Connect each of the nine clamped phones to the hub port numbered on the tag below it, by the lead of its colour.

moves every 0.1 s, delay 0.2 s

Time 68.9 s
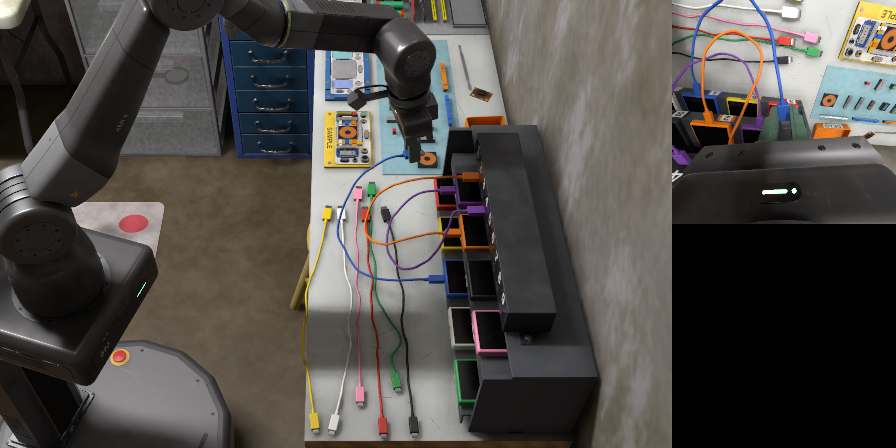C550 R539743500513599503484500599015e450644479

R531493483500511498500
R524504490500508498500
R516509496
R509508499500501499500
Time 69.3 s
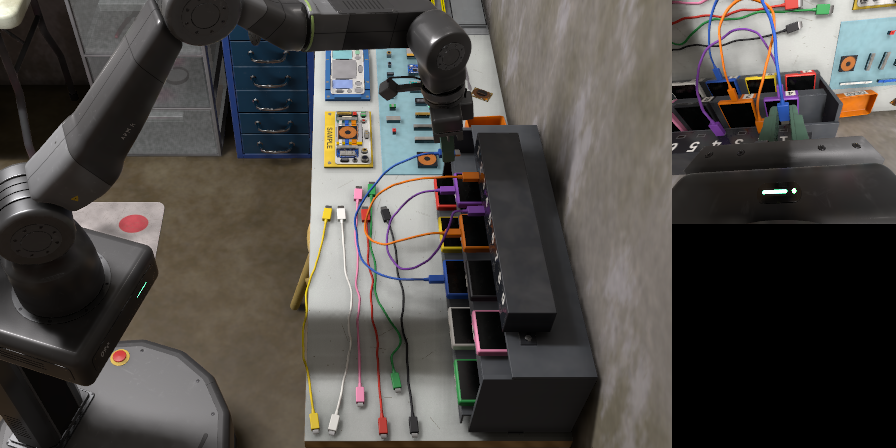C550 R553739493516599500502500600015e457649477

R504504499
R501501499
hold
hold
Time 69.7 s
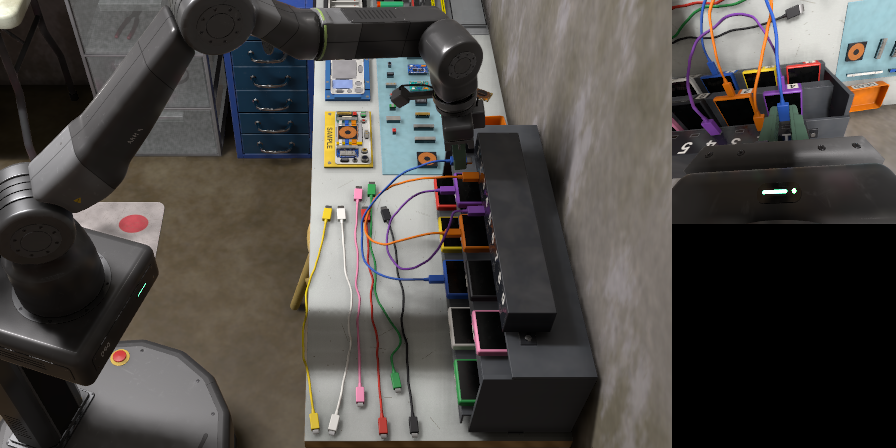C550 R555741493517599500502500600015e459652477

R500500500
R503500500
R503499500
R503498500
R503499499
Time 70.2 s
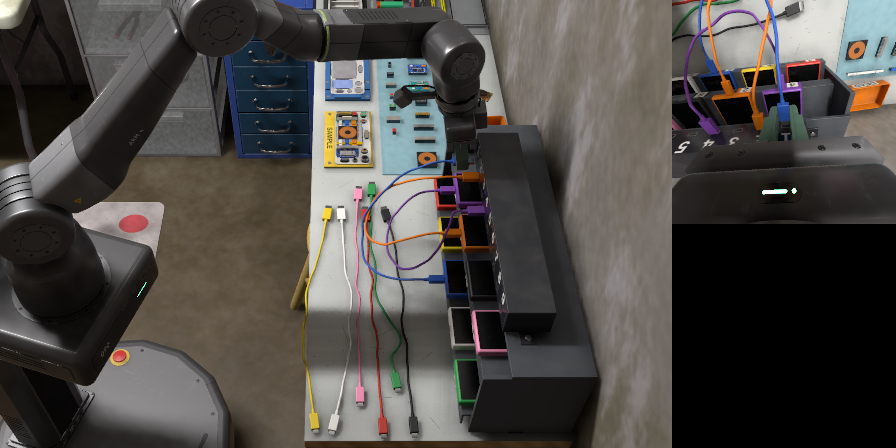C550 R557742493517599500502500600015e460653478

R504500499
R507499499
R509499500
R510500499
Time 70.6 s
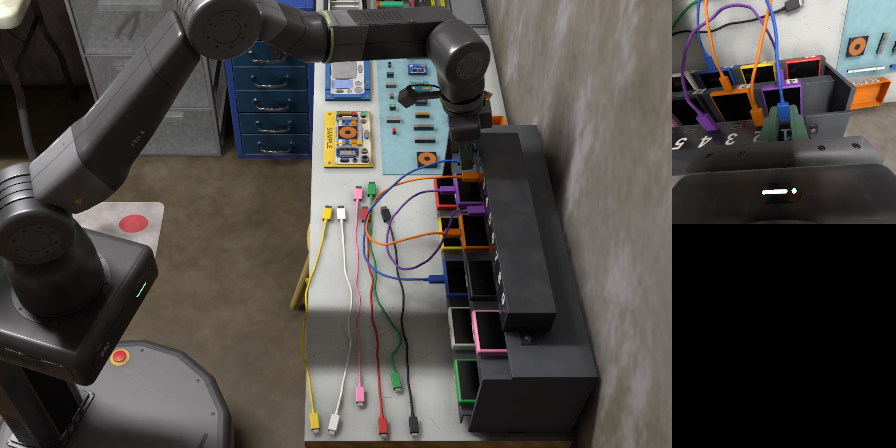C550 R559741493517599500502500600015e462655478

R510500499
R511500500
hold
hold
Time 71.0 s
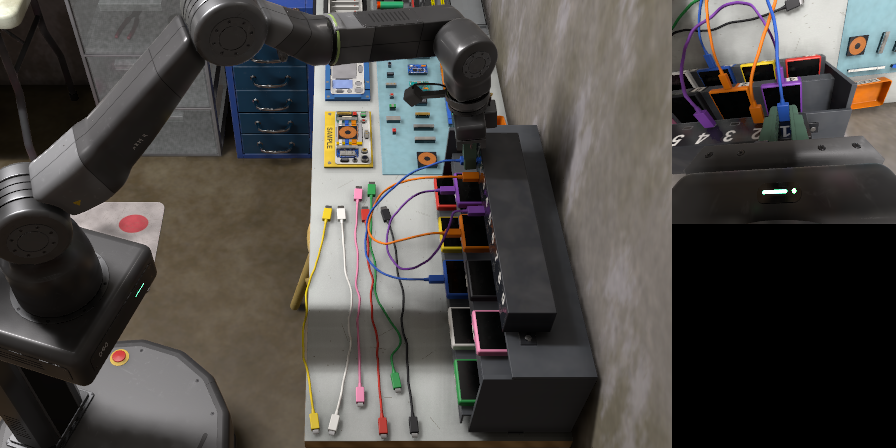C550 R559741493514599499502500600015e464658478

R506500500
R502500499
R499500499
R498500499
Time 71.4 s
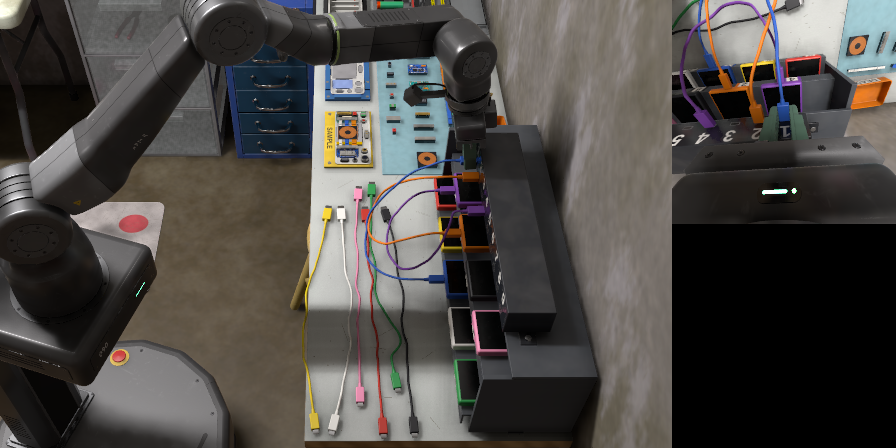C550 R559741493516599500502500600015e463657478

R498500499
hold
R498499499
hold
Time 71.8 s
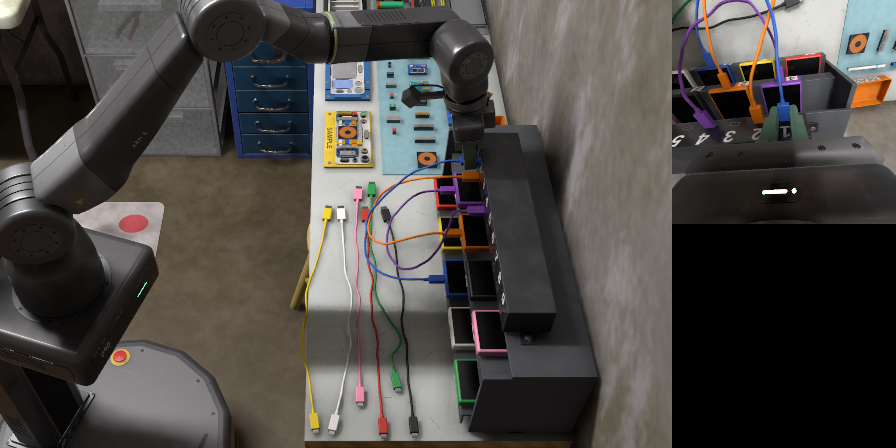C550 R559741493517599500502500600015e462655478

R498499499500500500510
R498499499500500500507
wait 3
R498499500
hold
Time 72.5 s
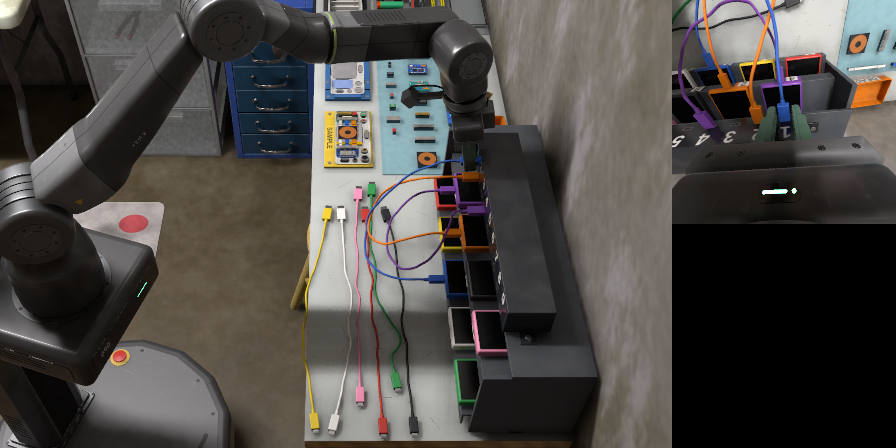C550 R559741493517599500502500600022e462655478

hold
hold
R495490499500501500500
R491479498500503500500
R486465496500508499500
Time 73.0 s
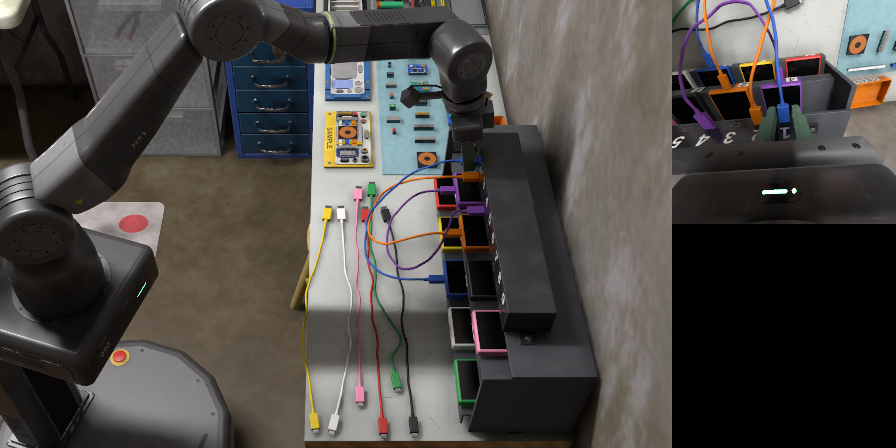C550 R558739493517599500503500600022e461654478

R482458492500514499500
R479462478500517500500
R479474463500517500500
R483488452500517499500
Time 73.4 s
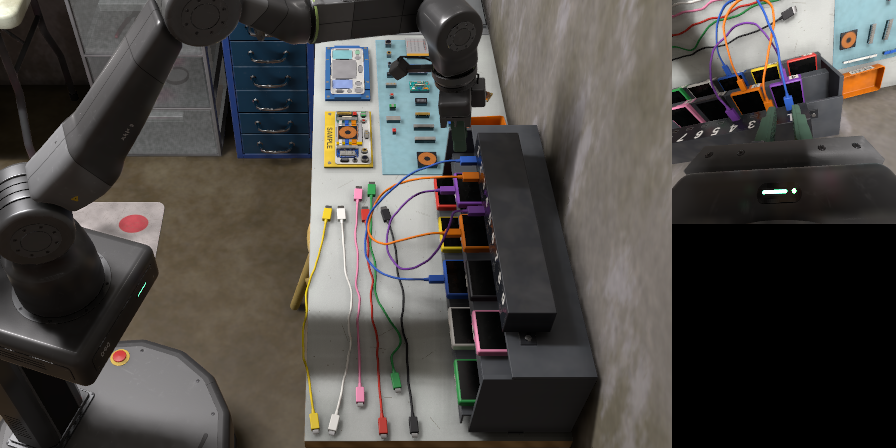C550 R550724486517598496524500597022e453645475

R486500448500517499500
R487509448499517500500
R488513448499517500500
R489515449500517499500
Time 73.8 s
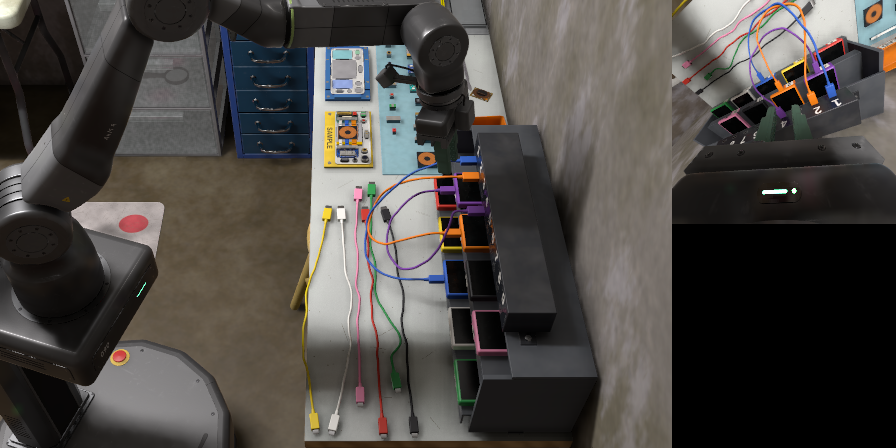C550 R545724467517598492545500589022e447638465

R490517449500517499500
R490520450499517500500
R491522450499518500500
R491523451499518500500
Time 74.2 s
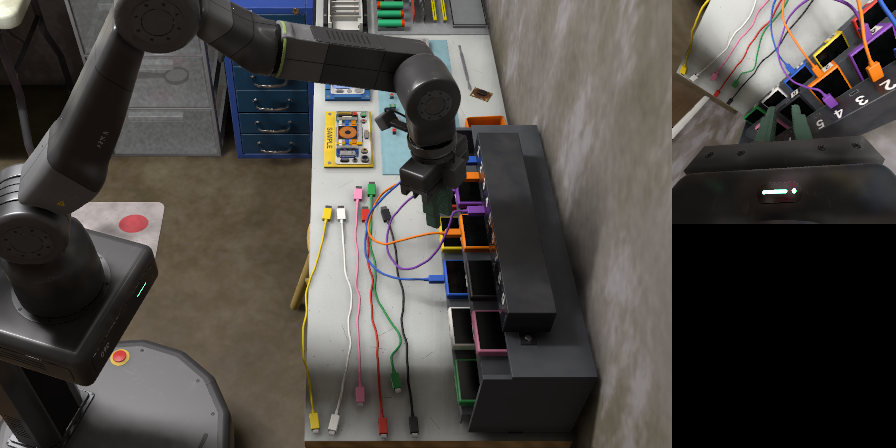C550 R541732445515598487567500575022e447638457

R491524452499517500500
R492526453499517499500
R492528454499517499500
R492530456499517500500
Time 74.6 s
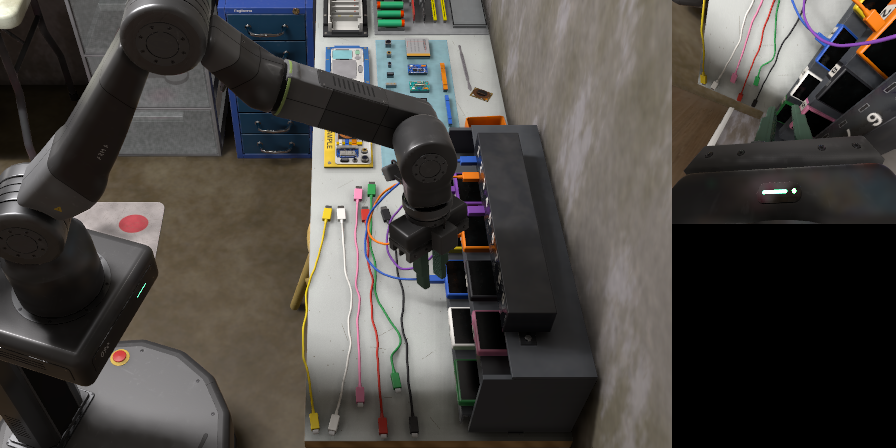C550 R537743424511598483584500554022e452640449

R493531457499517500500
R493534459499517499500
R493536462499517499500
R494536468499515500500
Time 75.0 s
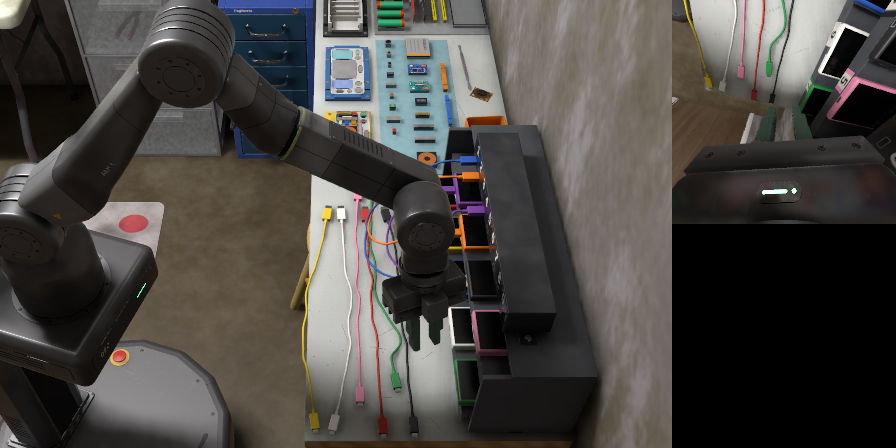C550 R534759403506598479596500527022e459647441

R495534474499514500500
R496530482499512500500
R498525489499509499500
R498517495500505499500
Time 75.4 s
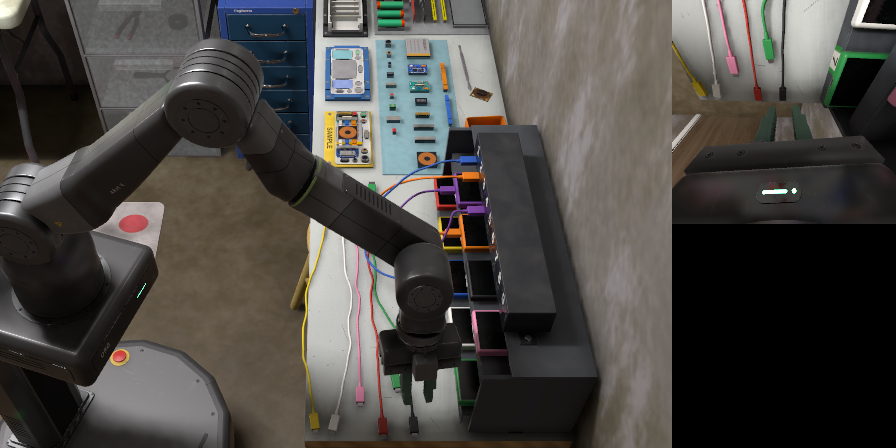C550 R532773393502598478600500509022e466656434

R498511498500503500500
R499505500
R500502501
hold
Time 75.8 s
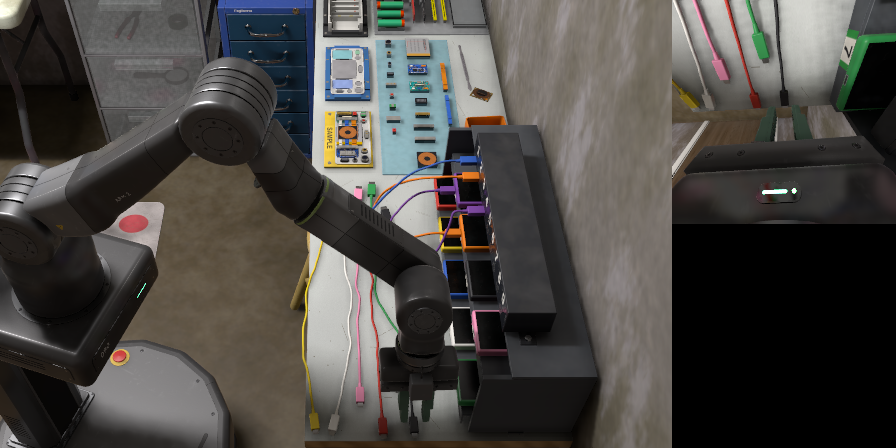C550 R532778392501597478600500503022e469660433

hold
R499499500
hold
R499501500
R499508501
R499515501
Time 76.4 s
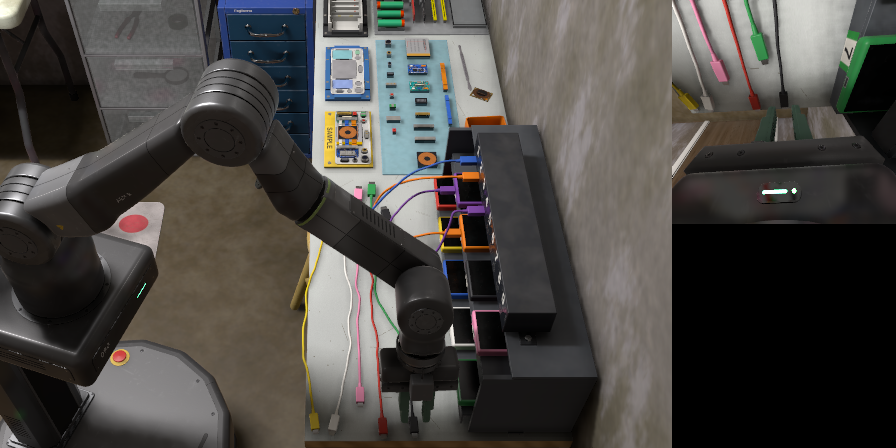C550 R532779392501597478600500504022e469660433

R499516501
R499514501
R499507500
R499502500
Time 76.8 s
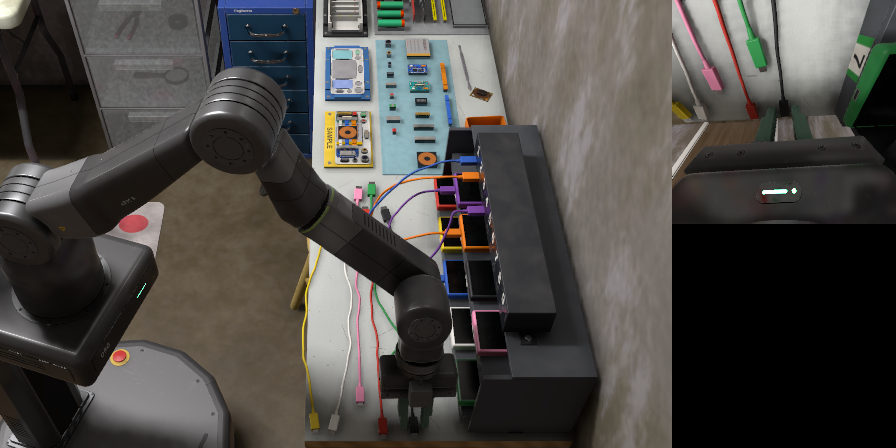C550 R532785392501597478600500503022e472664433

hold
R499499500500500500478
hold
hold
hold
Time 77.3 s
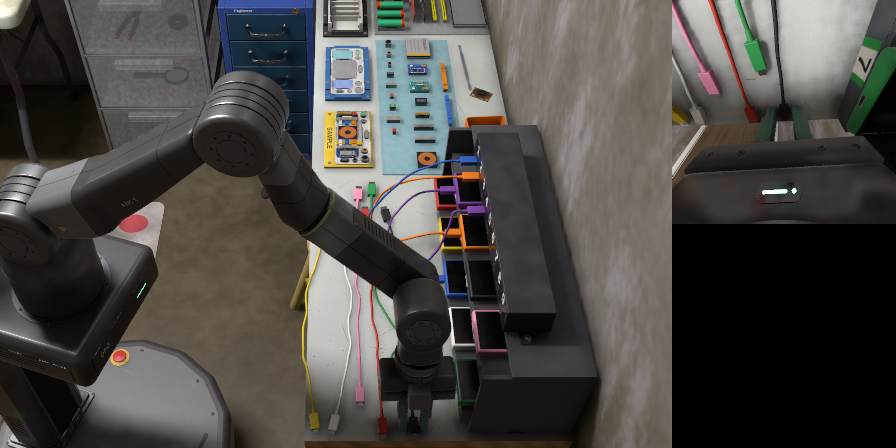C550 R532786392500597477600500504022e472664432

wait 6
R500500501
hold
hold
hold
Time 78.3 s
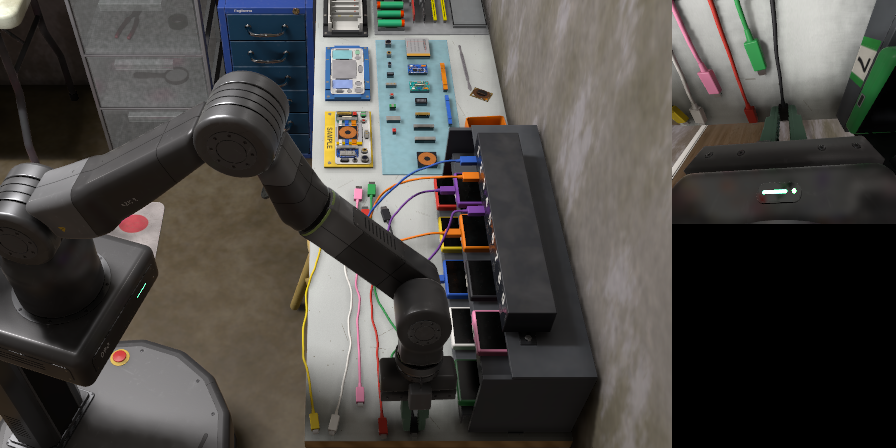C550 R532786392500597477600500504012e472664433

R496492502500499500500
R493484505500497500500
R489480509500491499500
R486481513500485500500
R485483517500482500500
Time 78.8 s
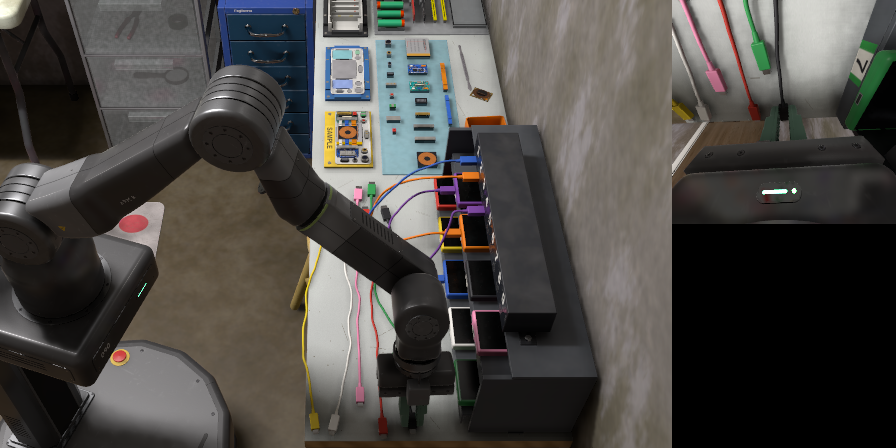C550 R530781394502597478599500510012e469659434

R486485521500481500500
R488487524500481500500
R490489526500481500500
R493491527501481500500
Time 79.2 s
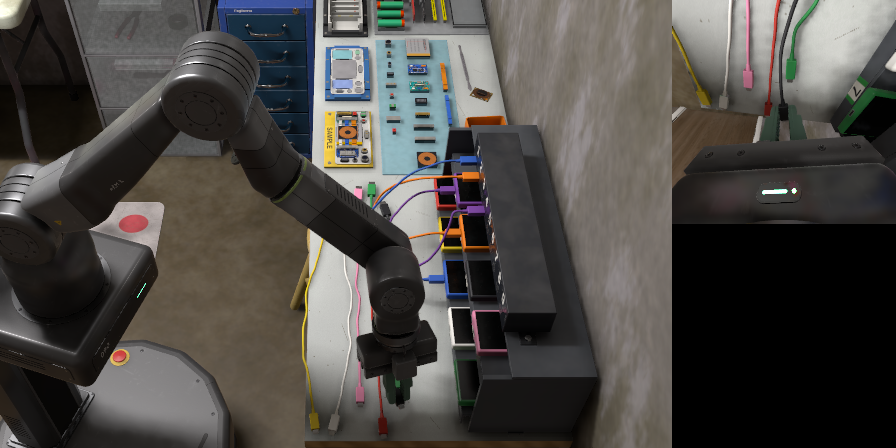C550 R525775402508597478594500534012e461650439

R496491527501481500500
R499491528500481500500
R501492528500481500500
R504493528500481500500
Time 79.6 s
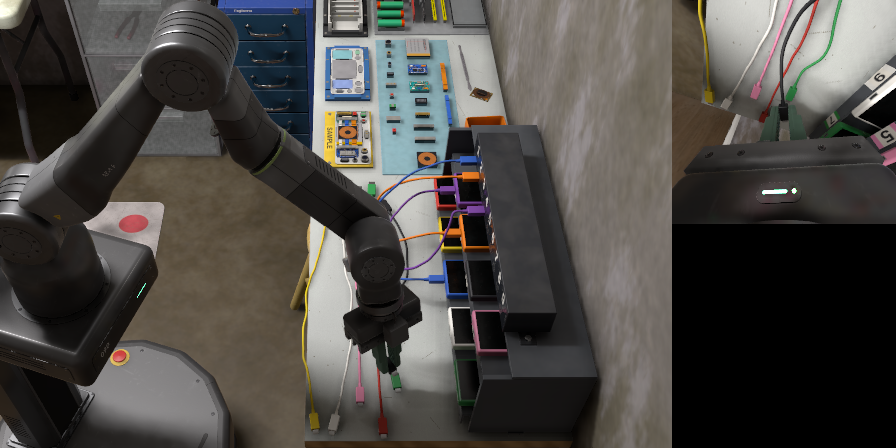C550 R522771413514597482580500560012e456644445

R507493527500482500500
R510493526500482500500
R511492526501481500500
R513491524501481500500
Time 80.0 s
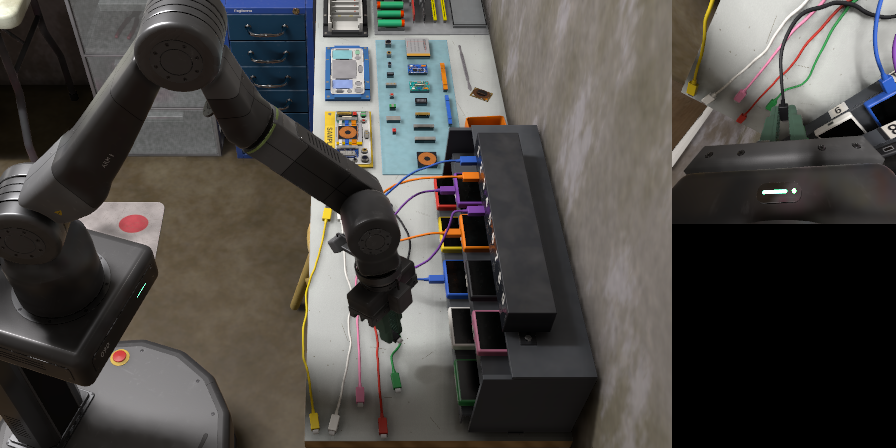C550 R525768426518597486560500580012e455643450

R515490522500481500500
R517490520500481500500
R519489518500481500500
R521488514500481500500
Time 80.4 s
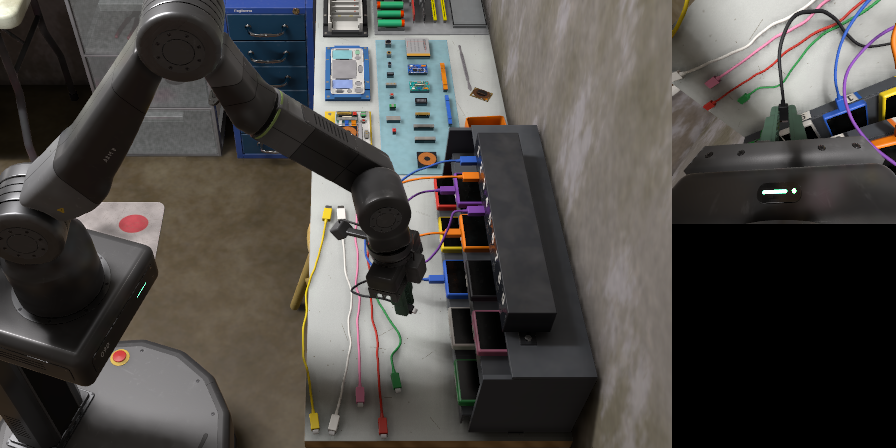C550 R532765436521597492534500594012e455643453

R521488510500482500500
R519491506501486500500
R516493503501489499500
R514495501500494499500
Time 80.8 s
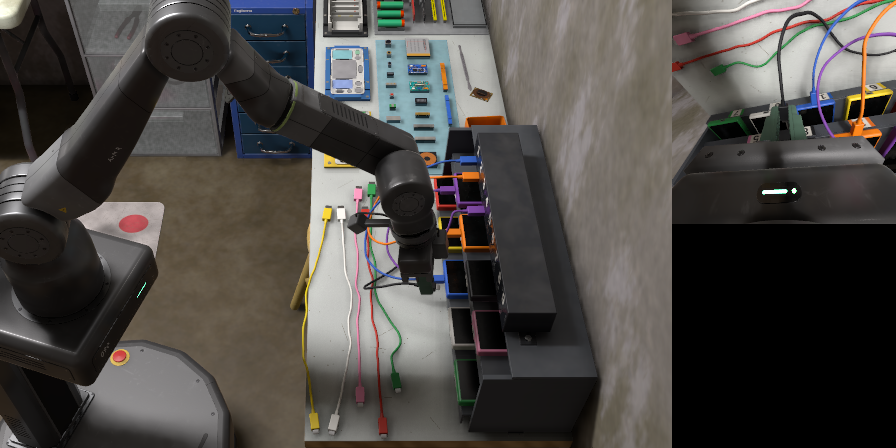C550 R541760442522597498507500600012e457645454

R511497500
R507499499
R502499499
hold
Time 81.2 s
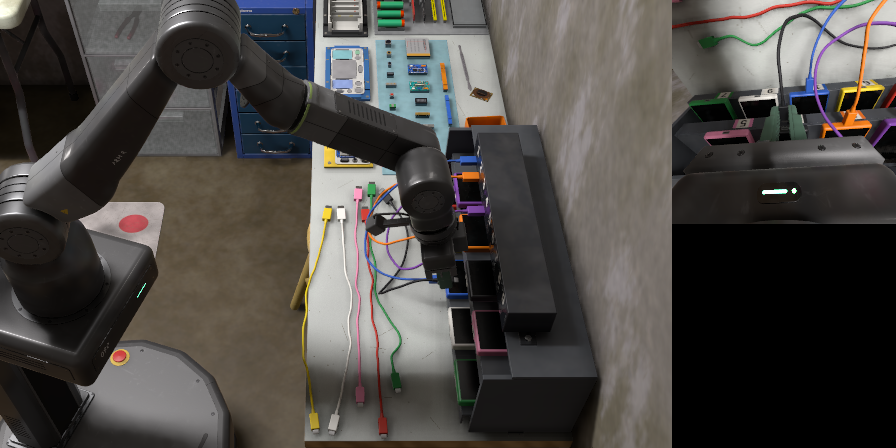C550 R547759442523597500500500600012e460647454

R499498500
hold
hold
R501499499
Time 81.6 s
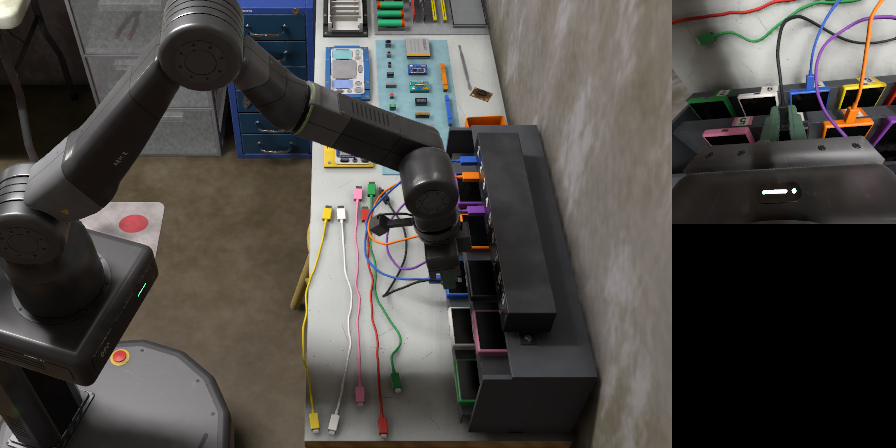C550 R548758442523597500500500600012e460647454

R503499499
R504499500
R503499500
R503499500
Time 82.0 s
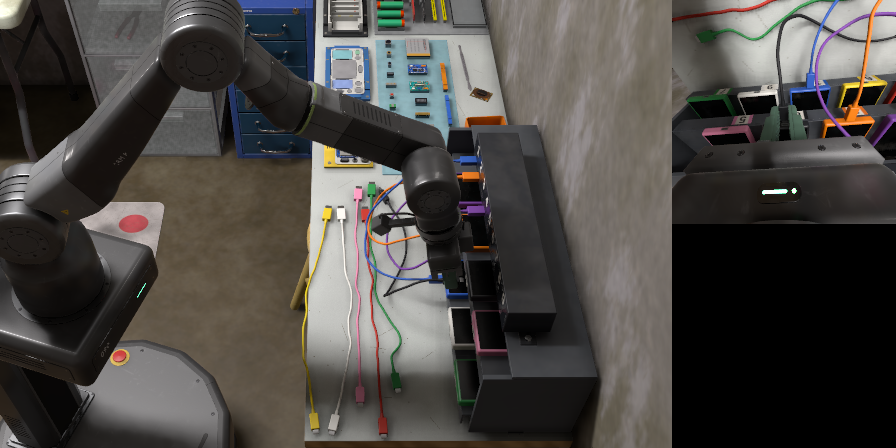C550 R549758442523597500500500600012e461648454

R505499499
R506499499
R507499500
R509499500
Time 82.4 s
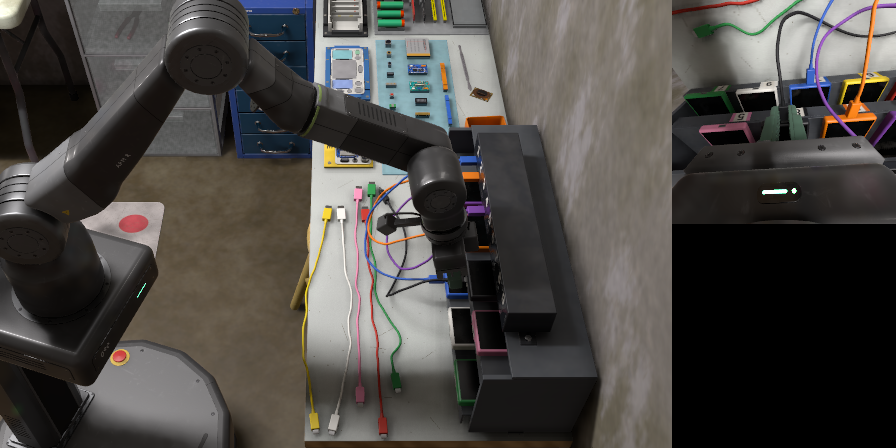C550 R551758442522597500500500600012e462650454

R510499500
R511499500
hold
hold
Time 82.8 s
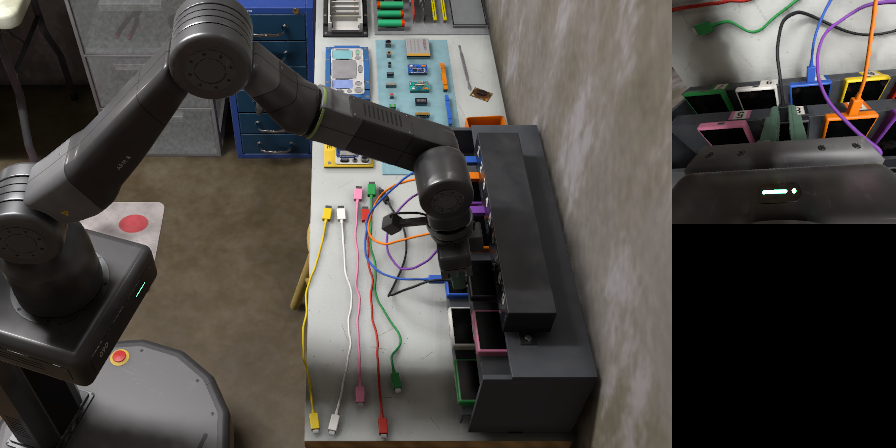C550 R552758442520598500500500600012e463651454

R506500500
R503500500
R500499500
R498499500
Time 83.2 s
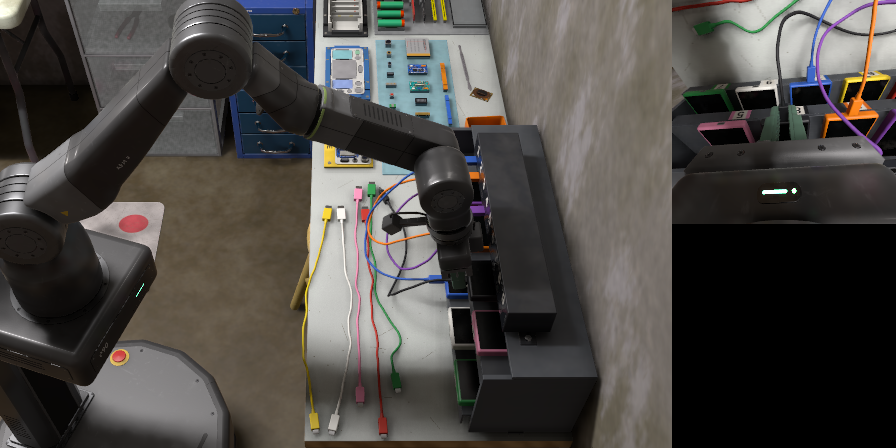C550 R552758442521598500500500600012e463651454

R498499500
R498499500
hold
hold
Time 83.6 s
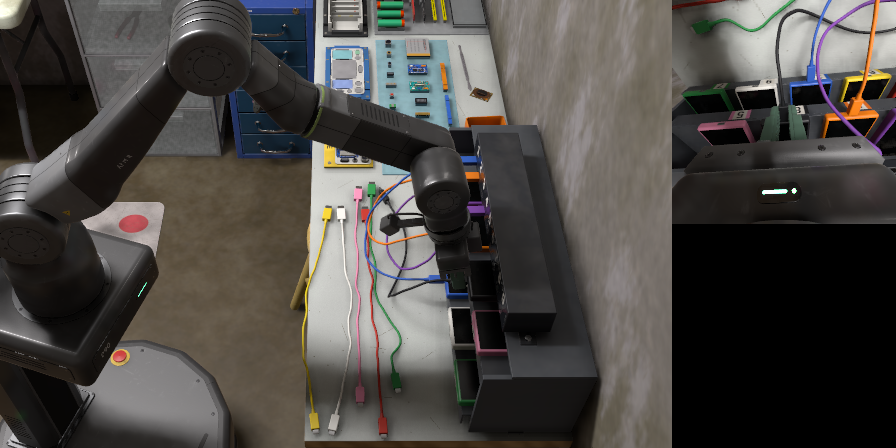C550 R552758442523597500500500600012e462650454

hold
R498499500500500500510
hold
hold
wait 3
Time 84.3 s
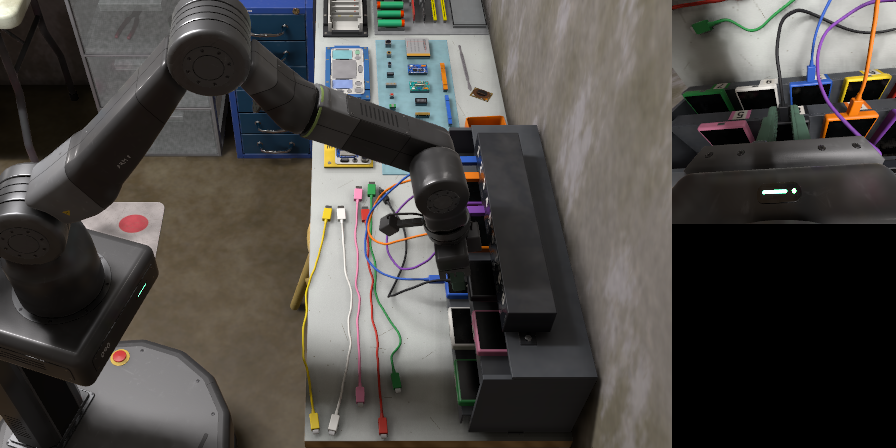C550 R551758442523597500500500600022e462649454

hold
hold
R496491499500499500500
R492481500500496501500
R488473500499491502500
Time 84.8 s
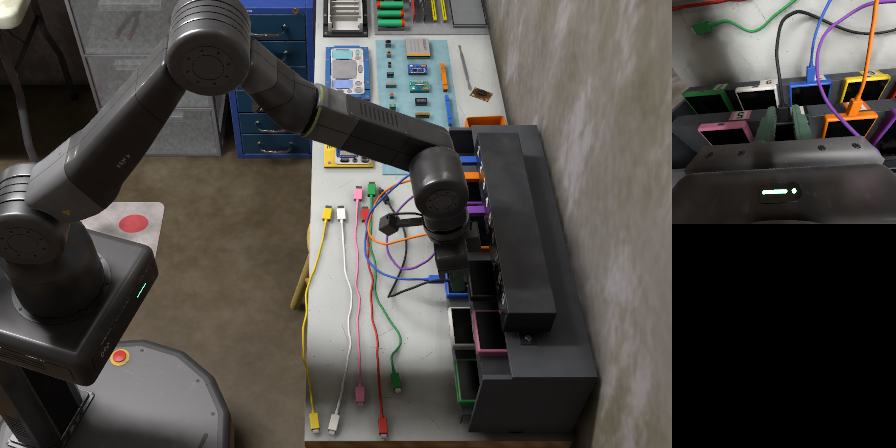C550 R551757442523597500499500600022e461649454

R487469501498486503500
R486466503498483503500
R485466507498482503500
R484469514497482504500
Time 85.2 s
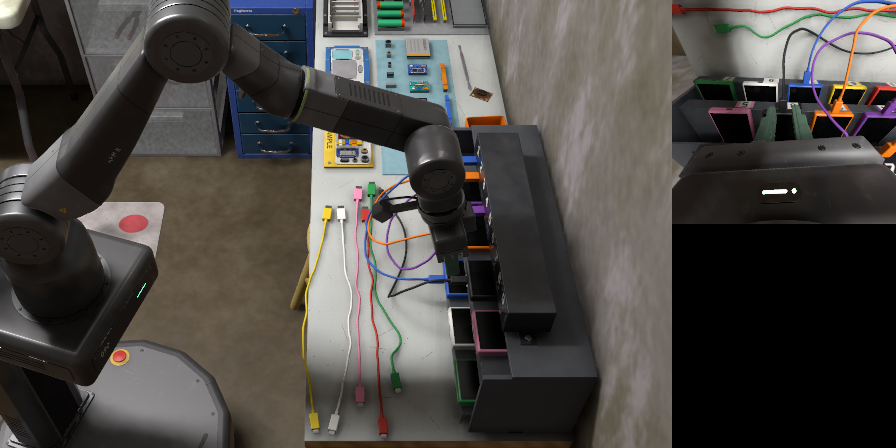C550 R546744443519598502480502598022e454642453

R483473520496482504500
R483479525496482503500
R483484529497482502500
R484490532497482502500
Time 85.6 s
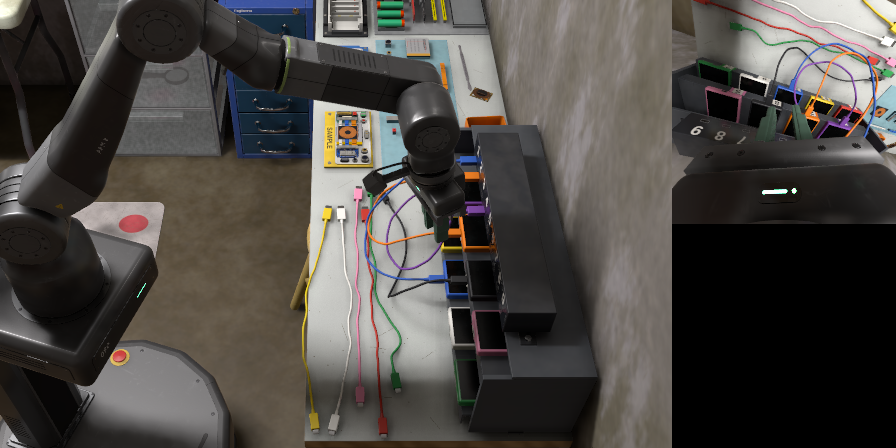C550 R539733451513599501454505589022e447637457

R484493534496482502500
R485496535496482502500
R485498535496482502500
R485502534496482502500
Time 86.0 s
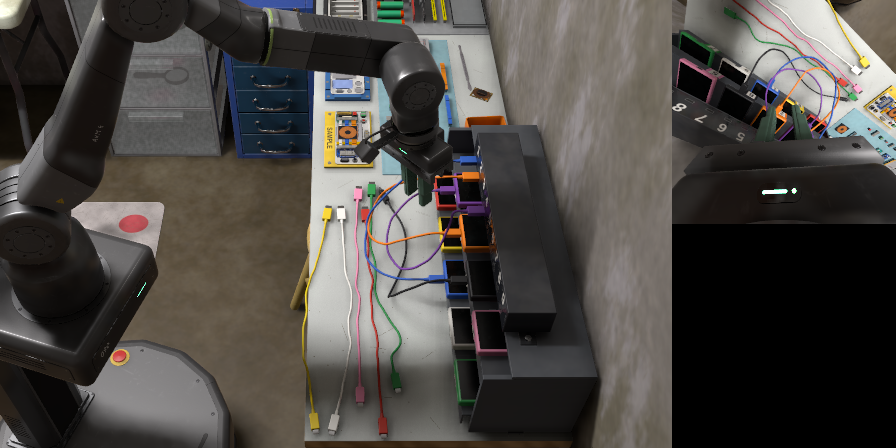C550 R532730468510599498429508570022e442634463

R486504534496482501500
R487506535496482500500
R487508534496482500500
R487511533496482500500
